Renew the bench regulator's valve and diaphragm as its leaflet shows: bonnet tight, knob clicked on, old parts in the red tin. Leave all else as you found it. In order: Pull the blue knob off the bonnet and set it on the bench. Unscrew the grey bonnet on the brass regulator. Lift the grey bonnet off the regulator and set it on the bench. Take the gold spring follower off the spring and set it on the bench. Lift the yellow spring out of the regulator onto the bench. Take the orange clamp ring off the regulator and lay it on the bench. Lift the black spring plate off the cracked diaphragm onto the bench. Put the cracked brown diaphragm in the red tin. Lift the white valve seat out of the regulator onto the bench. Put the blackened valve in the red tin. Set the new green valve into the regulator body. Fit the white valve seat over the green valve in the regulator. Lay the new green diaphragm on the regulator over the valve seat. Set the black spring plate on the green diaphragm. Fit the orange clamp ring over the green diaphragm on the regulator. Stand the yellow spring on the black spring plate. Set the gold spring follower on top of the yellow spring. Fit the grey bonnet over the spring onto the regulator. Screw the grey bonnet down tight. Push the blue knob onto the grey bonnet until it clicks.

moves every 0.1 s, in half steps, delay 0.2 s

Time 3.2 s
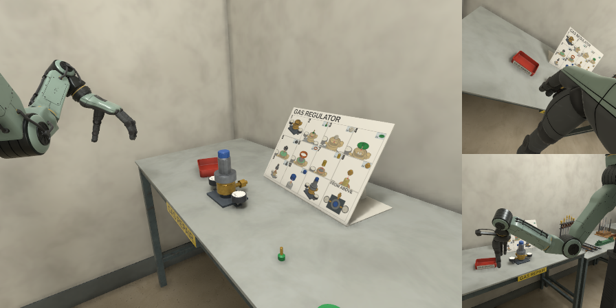C518 R387557489500600500599500516115t519487648i527625649m505626650r484626645e372534402

hold
R500496500
R500484500e500484500
R500468500e500466500
R499454498e500456500
R499446498e499454502
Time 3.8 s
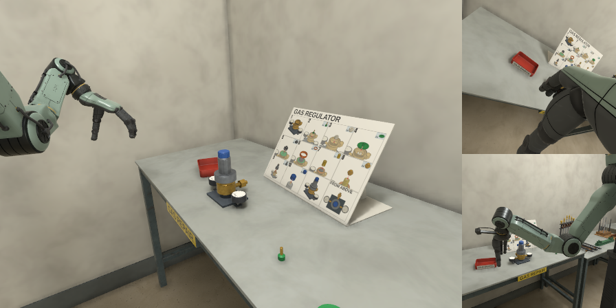C518 R387555489500600500599500516115t519487648i527625649m505626650r484626645e372533402

R500450500e499456502
R500458500e500458500
R500458500e500458500
R500458500e500458500
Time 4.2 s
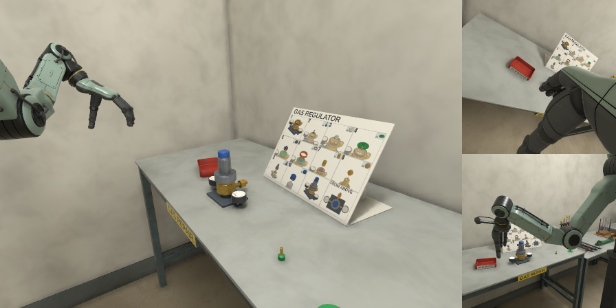C518 R387544489500600500599500516115t519487648i527625649m505626650r484626645e372523403

R500458500e500458500
R500462500e499460498
R500472500e501462496
R500486500e501476496
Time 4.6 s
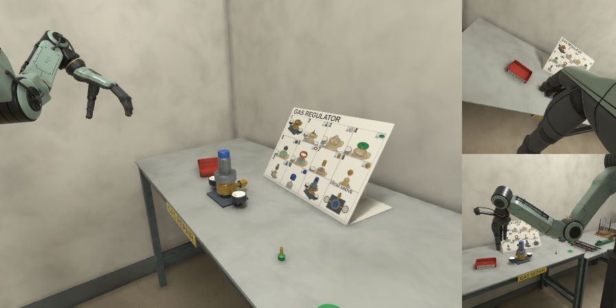C518 R387536489500600500599500516115t519487648i527625649m505626650r484626645e372514403

hold
hold
hold
hold
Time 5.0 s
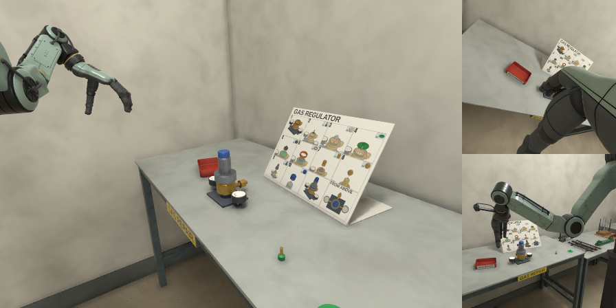C518 R387532489500600500599500516115t519487648i527625649m505626650r484626645e372508402

hold
B505500497
B516500491
B529500484
B540499477
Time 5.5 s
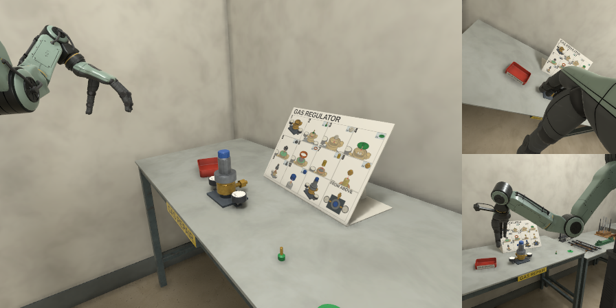C518 R388532489500600500599500515115t519487648i527625649m505626650r484626645e373509402

R515502500 B548499472
B552499471
B553499472
B550499472
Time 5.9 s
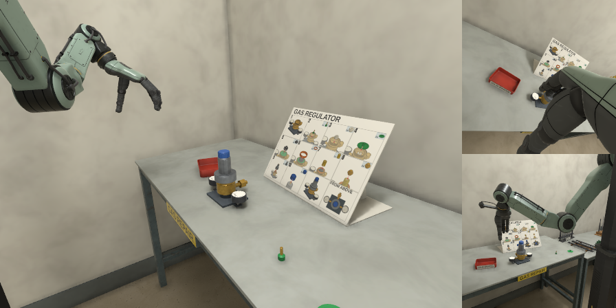C518 R418532489500600500600500508115t519487648i527625649m505626650r484626645e393509404

B543499475
B534499480
B523499488
R492498500 B510500496
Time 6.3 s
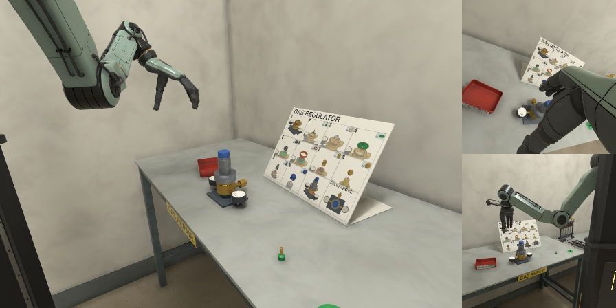C518 R451532487500600500600500500115t519487648i527625649m505626650r484626645e419509403

hold
hold
hold
R504500499
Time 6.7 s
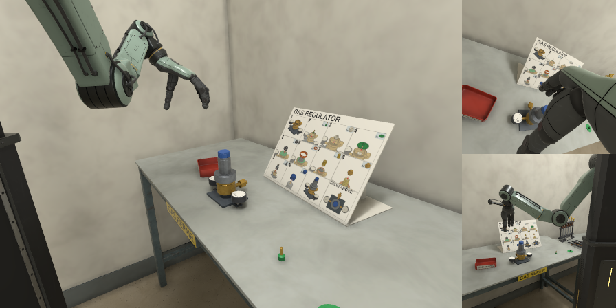C518 R456532486500600500600500499115t519487648i527625649m505626650r484626645e427509403

hold
hold
hold
hold
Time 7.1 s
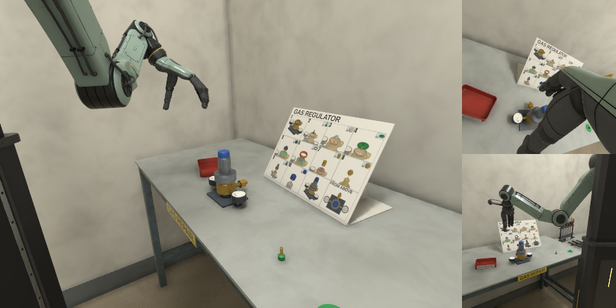C518 R457532486500600500600500499115t519487648i527625649m505626650r484626645e426509403

hold
hold
Rr500499500
Ri501500500m501500500r500479501
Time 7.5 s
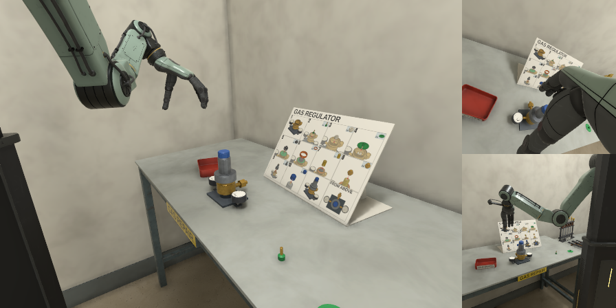C518 R456532486500600500600500499115t519487648i527625649m505626650r484626645e426509403

Ri503500500m502500500r500444487
Rm503500500r502427452
Rr503451440
Rr502481455
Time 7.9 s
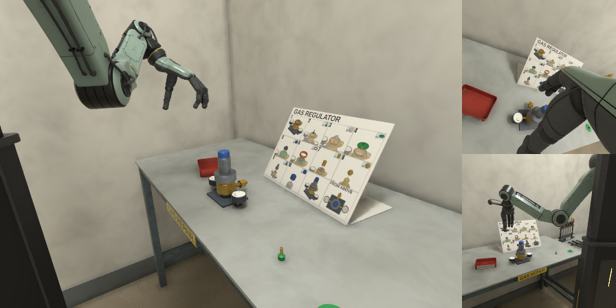C518 R456532486500600500600500499115t519487648i529625649m506626650r483598645e426509403

hold
Rr500499492
R501500498500498500500t500501500i500496501m500499500r500501495
R512500490500488500500t500505501i500493501m500495500
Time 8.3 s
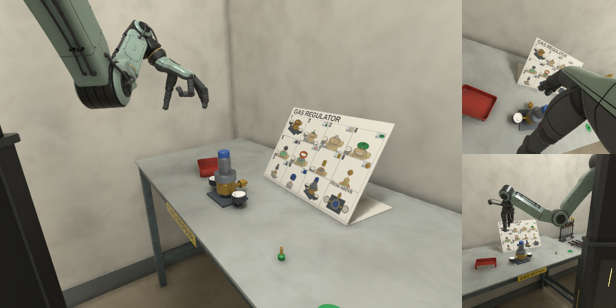C518 R456532486500600500600500499115t519487647i530625649m508626650r486548584e426509403

R525500478500476500500t500508501i500490500m500492500
R539500468500466500500t500510501i501490500m500490500
R545502462500460500500t500510500i501490500m500489500
R547506461500456500500t500510500i500490500m500489500
